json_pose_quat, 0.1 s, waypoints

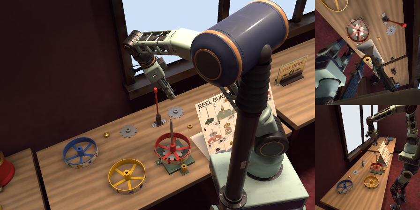R 359 267 379, 4 -40 -91, 100 9 1, 26. Base. Camera -551 376 1166, 73 -4 -68, -13 -99 -7
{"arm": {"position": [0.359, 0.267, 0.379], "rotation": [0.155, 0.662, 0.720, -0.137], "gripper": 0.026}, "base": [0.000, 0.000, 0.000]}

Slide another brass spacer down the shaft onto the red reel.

{"arm": {"position": [0.327, 0.278, 0.320], "rotation": [0.174, 0.650, 0.724, -0.150], "gripper": 0.000}}
